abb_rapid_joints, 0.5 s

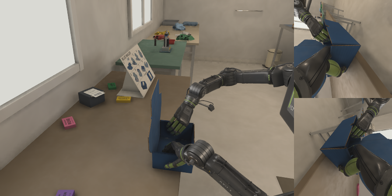R joints 68 37 -75 97 69 -46 -42, 557 -63 841, 54 -3 -84, 2 100 -2, 19, tips 16 32 123, 21 67 125, 4 65 125, -13 62 121, -28 63 109. L joints 38 35 -31 96 68 -65 -77, 563 152 827, 61 -3 -79, 7 100 1, 4, tips 11 -37 123, 20 -56 124, 4 -56 125, -13 -55 121, -27 -55 109. Torso joints 342. Base. Camera 530 797 1435, 16 -88 -44, -98 -18 0
T_ROB_R: MoveAbsJ [68.2,37.4,-75.4,96.8,68.7,-46.3,-42.0], vmax, fine, tool0;
T_ROB_R: g_MoveTo 19.2;
T_ROB_R: Set_thumb [15.8,32.0,122.9];
T_ROB_R: Set_index [21.1,67.2,125.0];
T_ROB_R: Set_middle [3.9,65.1,125.3];
T_ROB_R: Set_ring [-12.8,62.3,121.4];
T_ROB_R: Set_little [-28.0,63.0,109.0];
T_ROB_L: MoveAbsJ [37.8,34.5,-31.0,95.7,68.4,-64.5,-77.2], vmax, fine, tool0;
T_ROB_L: g_MoveTo 3.8;
T_ROB_L: Set_thumb [11.1,-37.2,122.6];
T_ROB_L: Set_index [19.9,-56.4,124.2];
T_ROB_L: Set_middle [3.8,-55.7,124.6];
T_ROB_L: Set_ring [-12.6,-55.0,121.2];
T_ROB_L: Set_little [-27.3,-54.6,108.9];
Set_torso [342.2];
Set_base [0.0,0.0,0.0];

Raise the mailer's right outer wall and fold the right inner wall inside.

T_ROB_R: MoveAbsJ [68.4,37.5,-75.2,96.6,68.7,-46.5,-41.8], vmax, fine, tool0;
T_ROB_R: g_MoveTo 0.3;
T_ROB_R: Set_thumb [17.9,57.1,112.8];
T_ROB_R: Set_index [20.2,49.3,119.9];
T_ROB_R: Set_middle [4.5,51.6,121.2];
T_ROB_R: Set_ring [-12.1,58.8,120.4];
T_ROB_R: Set_little [-27.8,59.9,108.9];
T_ROB_L: MoveAbsJ [36.6,34.3,-31.4,94.6,68.7,-63.8,-79.0], vmax, fine, tool0;
T_ROB_L: g_MoveTo 0.0;
T_ROB_L: Set_thumb [18.0,-62.2,111.6];
T_ROB_L: Set_index [19.9,-45.1,119.7];
T_ROB_L: Set_middle [4.2,-48.7,121.2];
T_ROB_L: Set_ring [-12.1,-51.7,119.7];
T_ROB_L: Set_little [-27.6,-54.8,108.8];
Set_base [-0.1,0.0,0.0];
